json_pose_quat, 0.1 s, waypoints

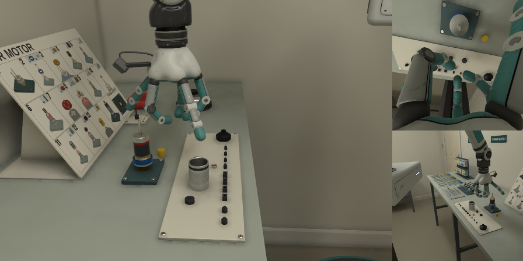R 483 342 967, 0 0 -100, -36 -93 0, 22, tips 0 -20 133, 112 -37 129, 11 15 133, -11 15 133, -110 -36 132. Camera 161 889 1212, 42 -82 -39, -90 -44 -3
{"arm": {"position": [0.483, 0.342, 0.967], "rotation": [0.000, -0.983, 0.185, 0.001], "gripper": 0.022, "thumb": [0.000, -0.020, 0.133], "index": [0.112, -0.037, 0.129], "middle": [0.011, 0.015, 0.133], "ring": [-0.011, 0.015, 0.133], "little": [-0.110, -0.036, 0.132]}}

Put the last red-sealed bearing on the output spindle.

{"arm": {"position": [0.474, 0.337, 0.962], "rotation": [0.001, -0.982, 0.190, 0.001], "gripper": 0.021, "thumb": [0.000, -0.018, 0.133], "index": [0.113, -0.037, 0.129], "middle": [0.011, 0.015, 0.132], "ring": [-0.011, 0.015, 0.132], "little": [-0.113, -0.037, 0.129]}}
